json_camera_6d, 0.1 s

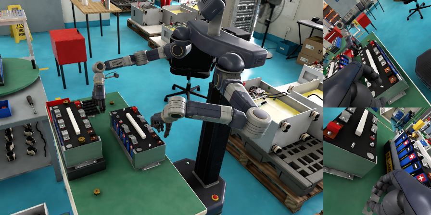R -350 0 1543, -6 83 55, 14 56 -82, 14, tips 15 33 124, 23 62 125, 6 62 125, -10 42 56, -22 41 51. L 7 111 1158, -5 83 55, 46 51 -73, 29, tips 15 -25 124, 23 -68 125, 6 -69 125, -10 -41 66, -22 -39 60. Base. Camera 962, 6 -83 -55
{"right": {"position": [-0.350, 0.000, 1.543], "rotation": [0.988, -0.031, 0.153, 0.144, 0.555, -0.819], "gripper": 0.014, "thumb": [0.015, 0.033, 0.124], "index": [0.023, 0.062, 0.125], "middle": [0.006, 0.062, 0.125], "ring": [-0.010, 0.042, 0.056], "little": [-0.022, 0.041, 0.051]}, "left": {"position": [0.007, 0.111, 1.158], "rotation": [0.888, -0.212, 0.407, 0.456, 0.511, -0.728], "gripper": 0.029, "thumb": [0.015, -0.025, 0.124], "index": [0.023, -0.068, 0.125], "middle": [0.006, -0.069, 0.125], "ring": [-0.010, -0.041, 0.066], "little": [-0.022, -0.039, 0.060]}, "base": [0.000, 0.000, 0.000]}

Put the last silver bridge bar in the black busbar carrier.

{"right": {"position": [-0.338, -0.029, 1.509], "rotation": [0.983, -0.049, 0.179, 0.175, 0.554, -0.814], "gripper": 0.000, "thumb": [0.016, 0.045, 0.120], "index": [0.023, 0.057, 0.123], "middle": [0.006, 0.056, 0.123], "ring": [-0.010, 0.043, 0.056], "little": [-0.022, 0.042, 0.051]}, "left": {"position": [0.007, 0.111, 1.158], "rotation": [0.888, -0.212, 0.407, 0.456, 0.512, -0.728], "gripper": 0.029, "thumb": [0.015, -0.024, 0.124], "index": [0.023, -0.068, 0.125], "middle": [0.006, -0.069, 0.125], "ring": [-0.010, -0.041, 0.066], "little": [-0.021, -0.039, 0.060]}, "base": [0.000, 0.000, 0.000]}
